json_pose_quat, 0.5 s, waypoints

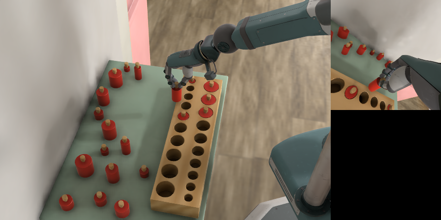R 364 408 143, 6 7 -100, 62 78 9, 5, tips 15 37 124, 24 56 125, 6 56 125. Base. Camera -516 673 1062, 64 -17 -75, -27 -96 -2
{"arm": {"position": [0.364, 0.408, 0.143], "rotation": [0.015, 0.329, 0.943, 0.044], "gripper": 0.005, "thumb": [0.015, 0.037, 0.124], "index": [0.024, 0.056, 0.125], "middle": [0.006, 0.056, 0.125]}, "base": [0.000, 0.000, 0.000]}

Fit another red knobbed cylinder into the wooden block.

{"arm": {"position": [0.342, 0.383, 0.137], "rotation": [0.013, 0.329, 0.943, 0.040], "gripper": 0.000, "thumb": [0.016, 0.048, 0.120], "index": [0.022, 0.050, 0.122], "middle": [0.005, 0.051, 0.123]}}
